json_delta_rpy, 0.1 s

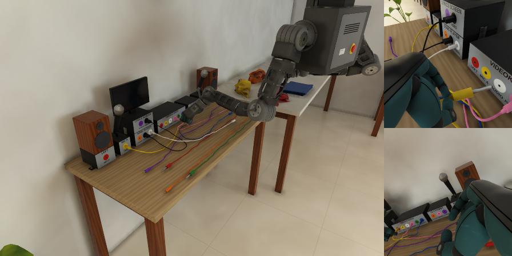R 345 -98 248, 8 89 -44, 99 -2 15, 9, tips 18 30 106, 18 64 108, 7 43 75, -10 40 66. L 518 449 70, 49 1 -87, 9 -100 4, 0, tips 17 -37 106, 19 -52 108, 7 -45 63, -10 -43 56. Base. Camera -558 1273 726, 69 -56 -46, -64 -77 -1

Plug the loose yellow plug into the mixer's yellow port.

{"left": {"position": {"x": -0.4, "y": 9.9, "z": -2.2}, "rotation": {"roll": -0.1, "pitch": 0.0, "yaw": 4.6}, "grip": 0.01}}
